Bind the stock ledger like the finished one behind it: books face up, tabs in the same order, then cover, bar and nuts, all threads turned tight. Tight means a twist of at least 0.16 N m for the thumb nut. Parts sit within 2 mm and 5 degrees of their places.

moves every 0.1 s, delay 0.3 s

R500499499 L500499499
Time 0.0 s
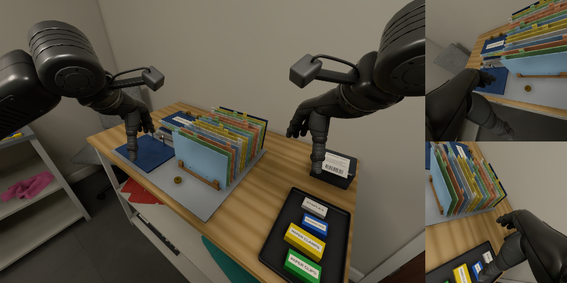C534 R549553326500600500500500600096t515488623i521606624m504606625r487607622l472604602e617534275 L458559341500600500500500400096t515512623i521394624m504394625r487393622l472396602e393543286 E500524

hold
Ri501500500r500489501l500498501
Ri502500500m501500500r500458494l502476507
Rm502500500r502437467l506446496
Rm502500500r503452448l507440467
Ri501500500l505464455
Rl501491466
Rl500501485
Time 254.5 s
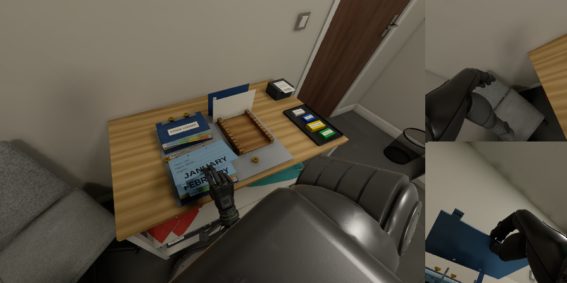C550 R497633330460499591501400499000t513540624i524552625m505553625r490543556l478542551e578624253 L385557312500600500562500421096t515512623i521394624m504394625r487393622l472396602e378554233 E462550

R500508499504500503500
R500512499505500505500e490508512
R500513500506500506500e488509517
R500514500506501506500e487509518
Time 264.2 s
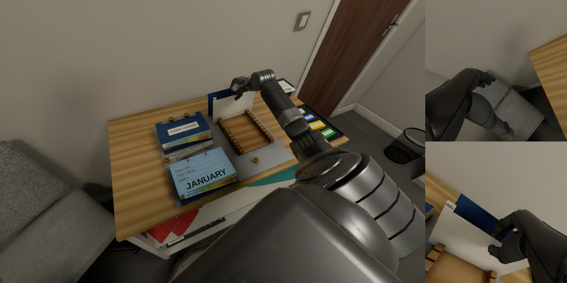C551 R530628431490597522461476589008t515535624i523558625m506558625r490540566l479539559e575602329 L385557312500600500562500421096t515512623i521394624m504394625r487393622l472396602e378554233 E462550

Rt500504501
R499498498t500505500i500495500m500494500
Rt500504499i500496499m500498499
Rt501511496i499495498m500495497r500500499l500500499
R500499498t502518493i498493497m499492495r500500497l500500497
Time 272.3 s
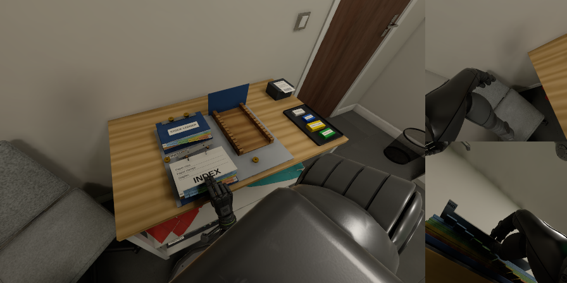C550 R498648329460485590504401485000t515541624i523554625m506553625r490543556l478542551e569630263 L385557312500600500562500421096t515512623i521394624m504394625r487393622l472396602e378554233 E462550

R501497500489500495500
R501498500492500497500
R501499500495500498500
hold
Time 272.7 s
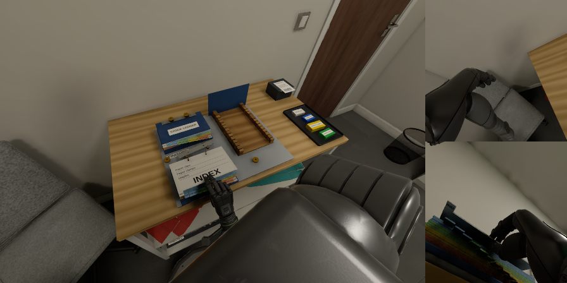C550 R498648329459502591497400501000t515540624i523554625m506553625r490543556l478542551e576626257 L385557312500600500562500421096t515512623i521394624m504394625r487393622l472396602e378554233 E462550

hold
hold
hold
R500500501
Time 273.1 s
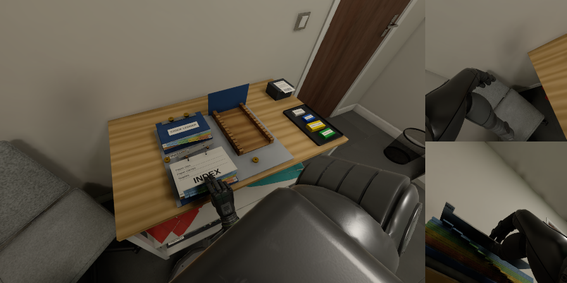C550 R498648329459509591494400507000t515540624i523553625m506553625r490543556l478542551e578625256 L385557312500600500562500421096t515512623i521394624m504394625r487393622l472396602e378554233 E462550

R500501502
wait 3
R500498501t501512496i499495498m500493497
Rt500503499i500499499m500498499
R500498501t500499500i500501500m500501500
R500499500t500499500i500502500m500502500
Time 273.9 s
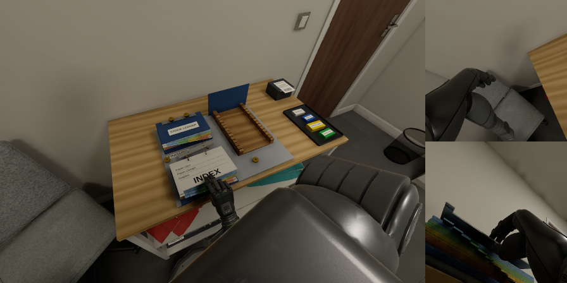C550 R498648329459509591494400507000t515540624i523553625m506553625r490543556l478542551e577625256 L385557312500600500562500421096t515512623i521394624m504394625r487393622l472396602e378554233 E462550

R501499499t500499500i500502500m500502500
R501499497t500499500i500502500m500502500
R503498493t500499499i500501500
R504498490t500499499
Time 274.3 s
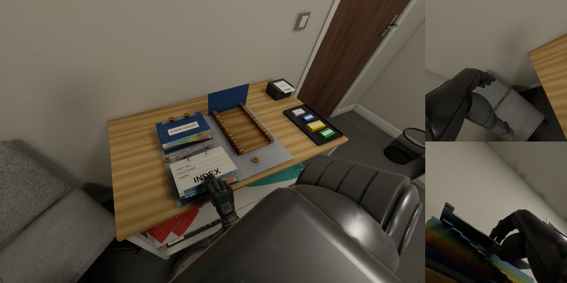C550 R498648329459509591494400507002t514538625i523555625m506555625r490543556l478542551e578625256 L385557312500600500562500421096t515512623i521394624m504394625r487393622l472396602e378554233 E462550

R505498488
R506497488
R505490489
R503483493m500501500r500498502l500499502
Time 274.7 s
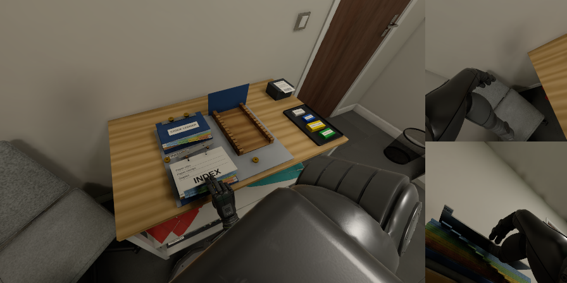C550 R499647327459509591494400507005t514536624i523556625m506556625r490543556l478542551e579624254 L385557312500600500562500421096t515512623i521394624m504394625r487393622l472396602e378554233 E462550

R498477507i500501500m500502500r500498504l500499503
R494474522r500497504l501498506
R490470537t501500501i501501501r500499506l501499504
R489468545499499500500i501501501l500500503e500505522
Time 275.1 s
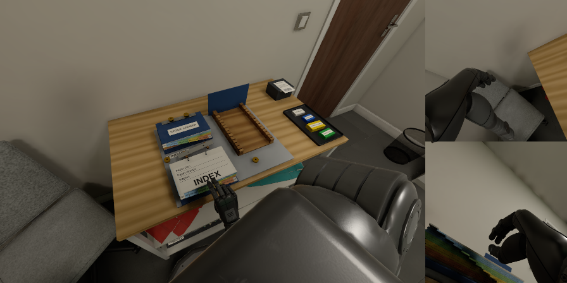C550 R501643323459509591494400507006t514536624i523556625m506557625r490542557l478541552e582621251 L385557312500600500562500421096t515512623i521394624m504394625r487393622l472396602e378554234 E462550

R491467551498498499500r500501503l500500502
R493469552498498499500r500500502
R496470554497498499500r500500502
R497472555497498498500l501500501
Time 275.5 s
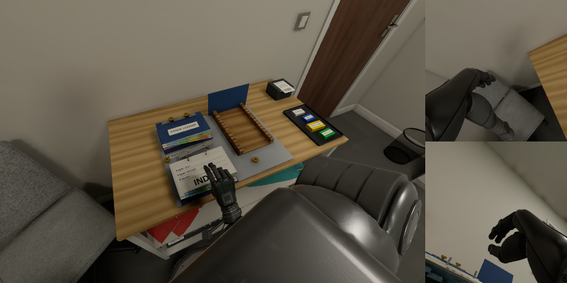C550 R497631337459510591494401508007t515536625i524558626m506558625r490540564l478540557e582623259 L385557312500600500562500421096t515512623i521394624m504394625r487393622l472396602e378554233 E462550

R500474556496498497500r500500501
R502476558495497497500
R505479558494497497500l500499501
R506480560494497497500
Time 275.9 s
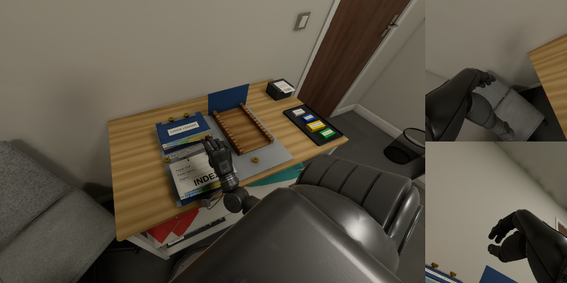C550 R495620358456514589491401511007t515536625i524558626m506558625r490540566l479540559e581626269 L385557312500600500562500421096t515512623i521394624m504394625r487393622l472396602e378555233 E462550

R509483560493497496500
R510484560492496495500e498494543
R512487559491496494500e499491543
R514489560490497494500e498488545
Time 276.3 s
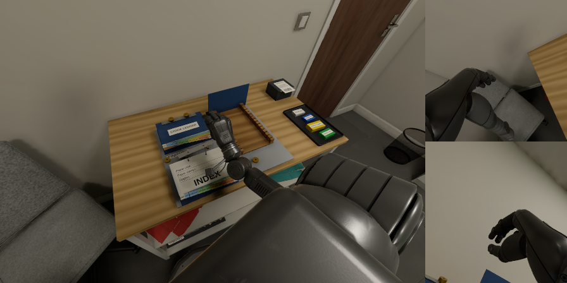C550 R496613378454521586487402517007t515536625i524558626m506558625r490540566l479539559e579626280 L385557312500600500562500421096t515512623i521394624m504394625r487393622l472396602e378554233 E462550

R516491561489497493500e497485544
R518493560488497492500
R520496560487498491500
R521498559485498490500e496472547
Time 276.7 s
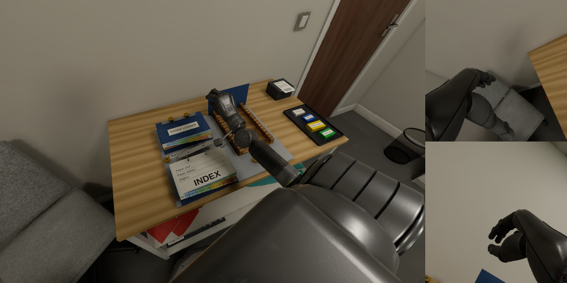C551 R500608401451534580479406528007t515536625i524558626m506558625r490540566l479539560e579622297 L385557312500600500562500421096t515512623i521394624m504394625r487393622l472396602e378554233 E462550

R521500556484499489500e493471545
R522502552483501488500e489470543
R520505542482503488500
R520505536482504488500
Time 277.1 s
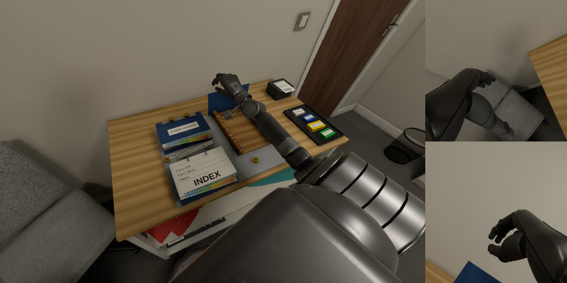C551 R507607424453553571467415542007t515536625i524558626m506558625r490540566l479539560e578613315 L385557312500600500562500421096t515512623i521394624m504394625r487393622l472396602e378554233 E462550

R517507527482505489500
R515508520482506489500
R512508514482507490500
R511507509483508491500
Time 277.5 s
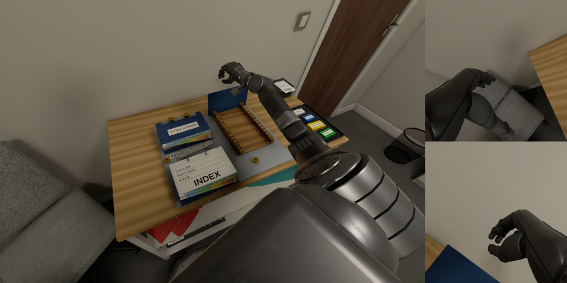C551 R515610441464575556456434561007t515536625i524558626m506558625r490540566l479539560e573602330 L385557312500600500562500421096t515512623i521394624m504394625r487393622l472396602e378554232 E462550

R508507504484509492500
R506506500486508493500
R504505497488507494500
R503503497491505496500
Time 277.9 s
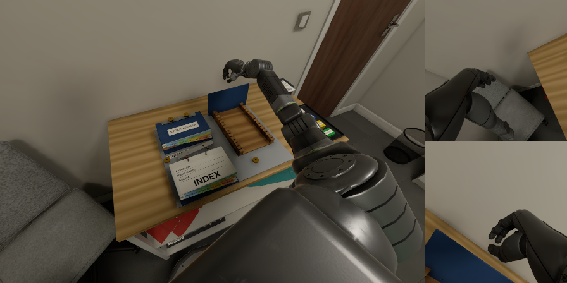C551 R522615448481591536456460580007t515536625i524558626m506558625r490540566l479539560e566592340 L385557312500600500562500421096t515512623i521394624m504394625r487393622l472396602e378554232 E462550

R501501497495503498500
hold
hold
hold
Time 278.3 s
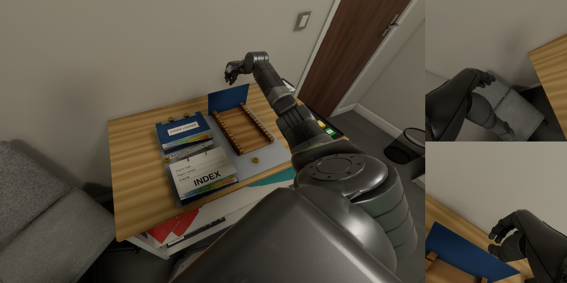C551 R524617447490597522461475589007t515536625i524558626m506558625r490540566l479539560e563589342 L385557312500600500562500421096t515512623i521394624m504394625r487393622l472396602e378554232 E462550

hold
hold
R500497497
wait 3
R500506497
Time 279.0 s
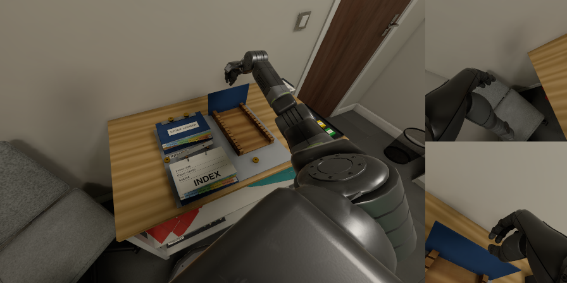C551 R524617447490597522461476589007t515536625i524558626m506558625r490540566l479539560e563589342 L385557312500600500562500421096t515512623i521394624m504394625r487393622l472396602e378554232 E462550

R500514496
R499518495
R500515496
R499511498
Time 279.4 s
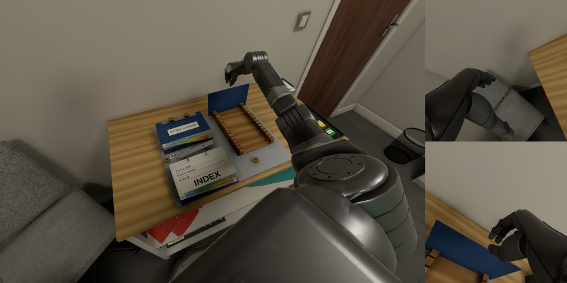C551 R524619446490597522461476589007t515536625i524558626m506558625r490540566l479539560e563589342 L385557312500600500562500421096t515512623i521394624m504394625r487393622l472396602e378554232 E462550

R500509498
R499508498
R500507498
R500504499
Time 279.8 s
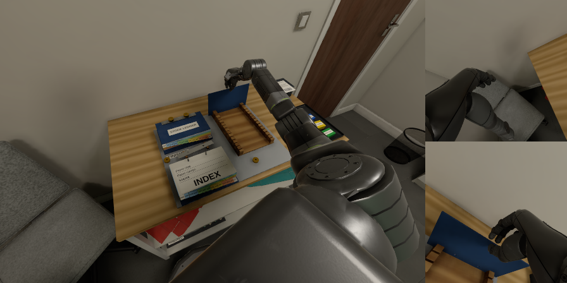C551 R524625445490597522461476589007t515536625i524558626m506558625r490540566l479539560e563592340 L385557312500600500562500421096t515512623i521394624m504394625r487393622l472396602e378554232 E462550

hold
hold
hold
Rt500506500i500494500m501496500
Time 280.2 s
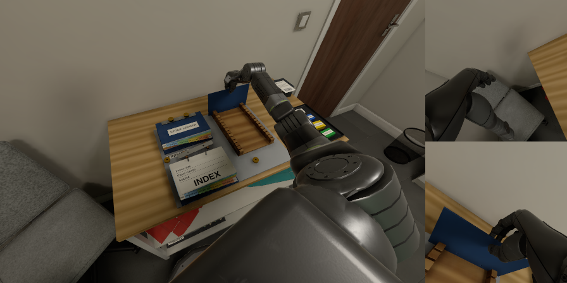C551 R524628445490597522461476589007t515536625i524558626m506558625r490540566l479539560e563593340 L385557312500600500562500421096t515512623i521394624m504394625r487393622l472396602e378554232 E462550

hold
Rt500506499i499493499m500495500
Rt500503499i499497499
Rt501510496i498495498m499497498r500500499l500500499
Rt502518493i498492496m499495496r500500497l501500497
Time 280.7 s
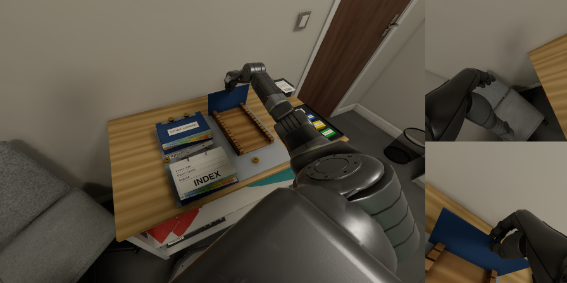C551 R524628445490597522461476589001t515539625i525554626m507555625r490540566l479539560e563593340 L385557312500600500562500421096t515512623i521394624m504394625r487393622l472396602e378554232 E462550

Rt502523490i497489495m499492495
Rt502521492r500500497l501501497
R499497499r500500497
R498497500r500500497l500500498
R498492501r500500497l500500498
R499482500
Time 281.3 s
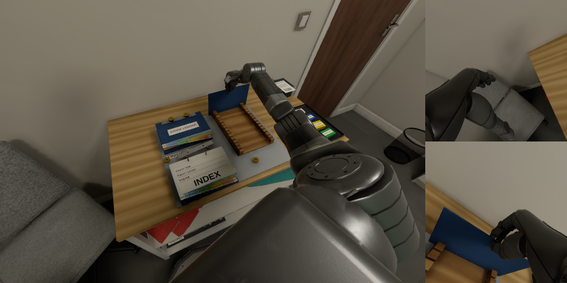C551 R524628445490597522461476589000t515541624i523554626m505554625r490540563l479539556e563593340 L385557312500600500562500421096t515512623i521394624m504394625r487393622l472396602e378554232 E462550

R500472499r500501497l500501498
R500465499
R500457498
R500449498r500501498l500501499
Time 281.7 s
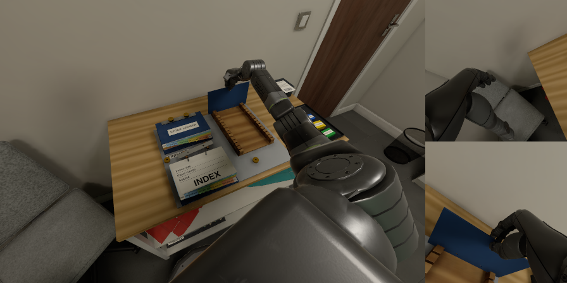C551 R523624446490597522461476589000t515541624i523554626m505554625r490540559l479540554e562592341 L385557312500600500562500421096t515512623i521394624m504394625r487393622l472396602e378554232 E462550

R500440499
R499438499
R500440499502500500500i498489496r499501499l500501499
R500445499504498501500
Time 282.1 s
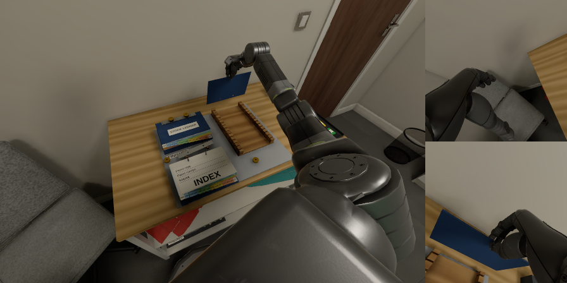C551 R523607446490597522461476589000t514541624i523554625m505554625r490541557l478541552e564587343 L385557312500600500562500421096t515512623i521394624m504394625r487393622l472396602e378554232 E462550

R499457500508496503500
R498471502513494505500
R497483501516493507500
R497487500518492509500
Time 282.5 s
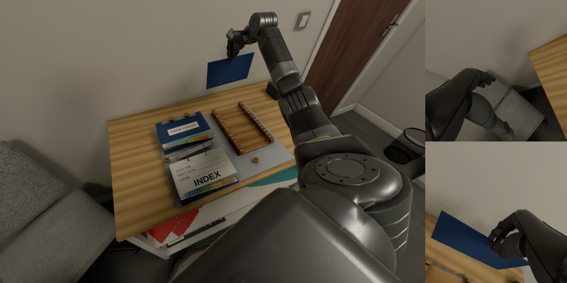C551 R523585447489596525460473587000t514541624i524553626m505554625r490542556l478542551e563578347 L385557312500600500562500421096t515512623i521394624m504394625r487393622l472396602e378554232 E462550

R496490496518493510500
R495492493519494510500
R493494488518496510500
R492496483518497511500
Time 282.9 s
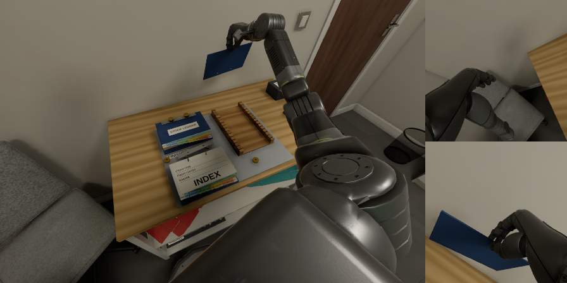C551 R522578448477587543456451575000t514541624i524553626m505554625r490542556l478542551e566581345 L385557312500600500562500421096t515512623i521394624m504394625r487393622l472396602e378554232 E462550

R490500477518498511500
R489504472518499511500
R487508465518500512500
R485512457518501512500
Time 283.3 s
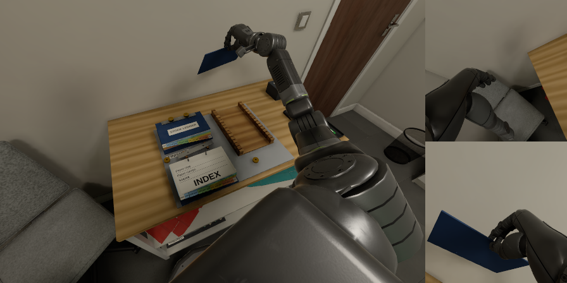C551 R518576443461567563462426555000t514541624i524553626m505554625r490542556l478542551e573595335 L385557312500600500562500421096t515512623i521394624m504394625r487393622l472396602e378554232 E462550

R484517449517502511500
R483521444516503510500
R484523442514503509500
R485523443512503508500
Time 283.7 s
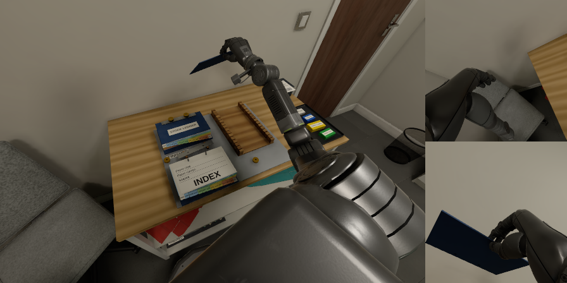C551 R513579431454546576473411538000t514541624i524553626m505555625r490542556l478542551e573607324 L385557312500600500562500421096t515512623i521394624m504394625r487393622l472396602e378554232 E462550

R485524444510502506500
R485526444508502505500
R486528443507502504500t501520492m500491495r500501500
R487527444506502504500
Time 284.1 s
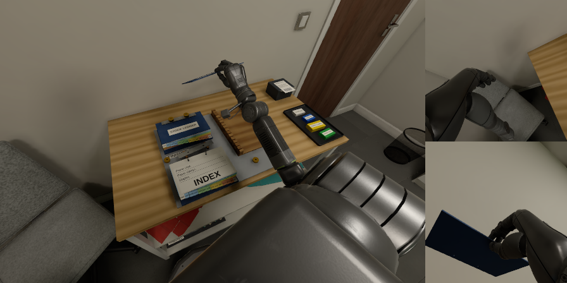C551 R508587410454526585486404522000t514541624i524553626m505555625r490542556l478542551e570624303 L385557312500600500562500421096t515512623i521394624m504394625r487393622l472396602e378554233 E462550

R487528444506501504500
R488528445505501503500e511499460
R489530445505501503500e511496461
R490530445504501502500e508495463
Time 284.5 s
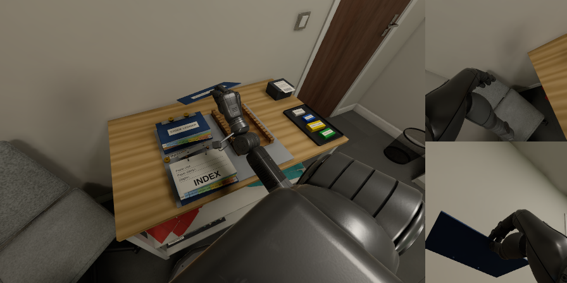C550 R503598388456516588492401514000t514541624i524553626m506555625r490543556l478542551e570630282 L385557312500600500562500421096t515512623i521394624m504394625r487393622l472396602e378554233 E462550

R490531445504501502500e507494465
R490531445503501502500e507493469
R491532446503500502500e511492478
R493533446503500501500e511491482
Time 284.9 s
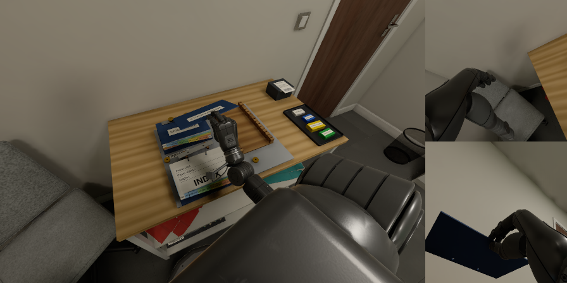C550 R500610364458508591496400507000t514541624i524553626m506555625r490543556l478542551e574628262 L385557312500600500562500421096t515512623i521394624m504394625r487393622l472396602e378554233 E462550

R495532449503500501500e512492490
R496531451e507494490
R496526459501500500500e503496490
R497522467501499500500e500498492
